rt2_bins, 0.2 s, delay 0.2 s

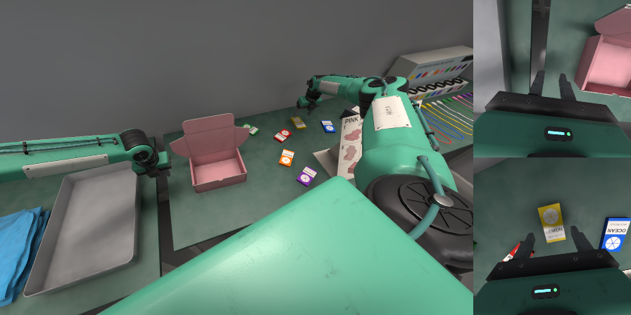R 635 -753 82, 17 -6 -98, -32 -95 0, 76. L 564 46 135, 16 -5 -99, -22 -98 1, 30. Base. Head -29 52. Camera 122 -39 683, 54 -30 -79, -48 -88 0

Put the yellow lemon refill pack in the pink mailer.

0 130 127 104 128 128 133 89 128 128 128 128 128 128 184 128 128 128 128 128
